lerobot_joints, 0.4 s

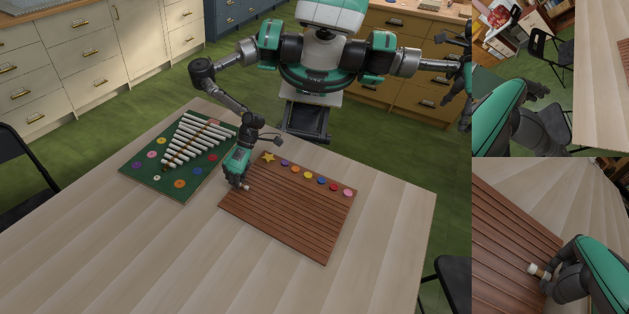R joints 89 50 -81 106 42 -78 77, 610 -190 24, 1 1 -100, 95 -30 0, 4, tips 15 32 124, 16 58 126, 7 43 72, -10 40 64, -21 39 57. L joints 116 86 -58 119 86 -99 40, 454 366 318, 0 0 -100, -98 -18 0, 96, tips 15 12 123, 21 -106 124, 4 -106 125, -13 -107 122, -28 -104 102. Torso joints 129. Base. Camera 1214 -52 760, -69 -17 -70, -26 97 2
{"right_j1.pos": 88.9, "right_j2.pos": 50.1, "right_j3.pos": -80.9, "right_j4.pos": 105.6, "right_j5.pos": 42.2, "right_j6.pos": -77.5, "right_j7.pos": 76.8, "right_grip.pos": 4, "right_thumb_x.pos": 15.3, "right_thumb_y.pos": 31.8, "right_thumb_z.pos": 124.1, "right_index_x.pos": 16.0, "right_index_y.pos": 58.4, "right_index_z.pos": 126.3, "right_middle_x.pos": 6.6, "right_middle_y.pos": 43.3, "right_middle_z.pos": 71.5, "right_ring_x.pos": -9.9, "right_ring_y.pos": 40.4, "right_ring_z.pos": 63.9, "right_little_x.pos": -21.1, "right_little_y.pos": 39.2, "right_little_z.pos": 57.0, "left_j1.pos": 116.3, "left_j2.pos": 86.3, "left_j3.pos": -58.2, "left_j4.pos": 118.8, "left_j5.pos": 85.6, "left_j6.pos": -98.5, "left_j7.pos": 40.1, "left_grip.pos": 100, "left_thumb_x.pos": 15.1, "left_thumb_y.pos": 12.0, "left_thumb_z.pos": 123.1, "left_index_x.pos": 21.1, "left_index_y.pos": -105.7, "left_index_z.pos": 124.2, "left_middle_x.pos": 4.0, "left_middle_y.pos": -106.2, "left_middle_z.pos": 125.3, "left_ring_x.pos": -12.5, "left_ring_y.pos": -106.9, "left_ring_z.pos": 121.5, "left_little_x.pos": -28.1, "left_little_y.pos": -104.4, "left_little_z.pos": 102.2, "t1.pos": 129.0, "forward.pos": 0.0, "left.pos": 0.0, "turn_left.pos": 0.0}

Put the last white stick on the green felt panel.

{"right_j1.pos": 90.4, "right_j2.pos": 50.7, "right_j3.pos": -79.3, "right_j4.pos": 106.5, "right_j5.pos": 44.6, "right_j6.pos": -79.7, "right_j7.pos": 75.2, "right_grip.pos": 0, "right_thumb_x.pos": 16.2, "right_thumb_y.pos": 44.4, "right_thumb_z.pos": 120.4, "right_index_x.pos": 18.1, "right_index_y.pos": 44.2, "right_index_z.pos": 121.5, "right_middle_x.pos": 6.6, "right_middle_y.pos": 43.3, "right_middle_z.pos": 66.9, "right_ring_x.pos": -9.8, "right_ring_y.pos": 40.3, "right_ring_z.pos": 59.4, "right_little_x.pos": -20.1, "right_little_y.pos": 40.2, "right_little_z.pos": 54.1, "left_j1.pos": 116.3, "left_j2.pos": 86.2, "left_j3.pos": -58.2, "left_j4.pos": 118.8, "left_j5.pos": 85.6, "left_j6.pos": -98.6, "left_j7.pos": 40.1, "left_grip.pos": 100, "left_thumb_x.pos": 15.1, "left_thumb_y.pos": 12.0, "left_thumb_z.pos": 123.1, "left_index_x.pos": 21.1, "left_index_y.pos": -105.7, "left_index_z.pos": 124.2, "left_middle_x.pos": 4.0, "left_middle_y.pos": -106.2, "left_middle_z.pos": 125.3, "left_ring_x.pos": -12.5, "left_ring_y.pos": -106.9, "left_ring_z.pos": 121.5, "left_little_x.pos": -28.1, "left_little_y.pos": -104.4, "left_little_z.pos": 102.2, "t1.pos": 129.0, "forward.pos": -0.1, "left.pos": 0.0, "turn_left.pos": 0.0}
